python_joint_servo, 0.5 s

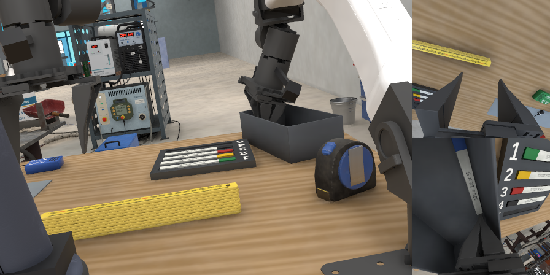R joints -2 47 64 60 69 -8, 519 -260 17, 17 36 -92, -16 93 33, 0. L joints 45 17 88 75 88 45, 261 50 108, -2 -3 -100, -1 100 -3, 75. Camera -226 -91 203, 97 -8 -22, -12 -98 -14
right.servo_j([-0.034, 0.813, 1.119, 1.044, 1.201, -0.135])
right.gripper.move(0.000)
left.servo_j([0.778, 0.296, 1.541, 1.301, 1.534, 0.786])
left.gripper.move(0.075)

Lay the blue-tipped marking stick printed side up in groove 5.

right.servo_j([-0.097, 0.813, 1.119, 1.067, 1.188, -0.199])
